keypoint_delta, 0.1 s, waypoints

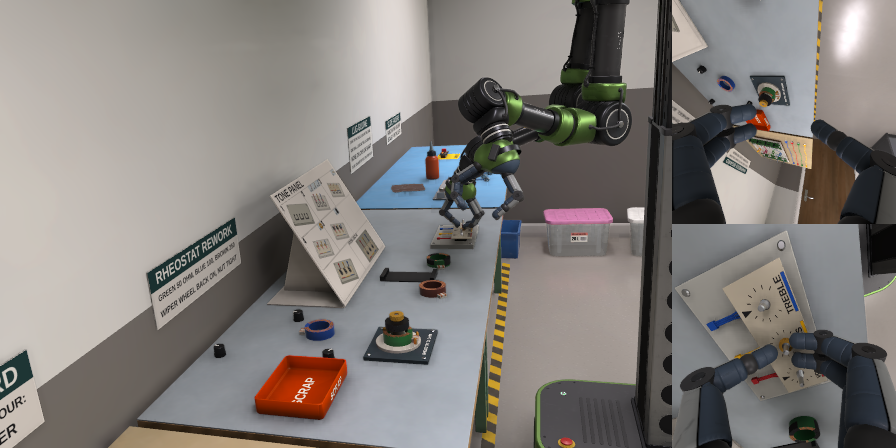R 324 538 1726, 2 100 0, 84 -1 -55, 12, tips 0 -15 129, 12 14 130, -12 14 131. L 258 343 1198, -41 87 -28, 83 23 -52, 56, tips 0 37 134, 12 -36 136, -12 -36 136. Base. Camera 572, -2 28 96, 100 9 0

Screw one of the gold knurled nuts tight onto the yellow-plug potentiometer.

R501502499496500484498500517t500500500i500500500m500500500 L501500501496498501503500497t500499500i500500500m500500500 B500500500
